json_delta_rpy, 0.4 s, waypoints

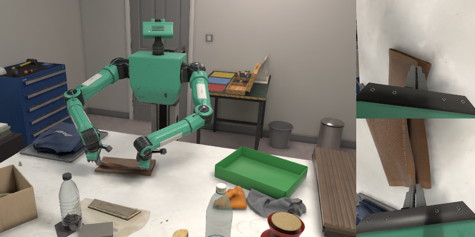R 627 -164 853, -44 -5 -90, 89 10 -44, 4. L 602 100 849, -55 -7 -83, 83 9 -55, 3. Base. Camera 2047 571 1687, -91 -20 -35, -22 98 2

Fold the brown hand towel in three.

{"right": {"position": {"x": 0.0, "y": 0.0, "z": -4.0}, "rotation": {"roll": 0.0, "pitch": -0.2, "yaw": 0.0}, "grip": 0.01}, "left": {"position": {"x": 0.0, "y": 0.0, "z": -2.0}, "rotation": {"roll": -0.1, "pitch": -0.6, "yaw": 0.0}, "grip": 0.00}, "base": {"forward": 0.1, "left": 0.0, "turn_left": 0.0}}
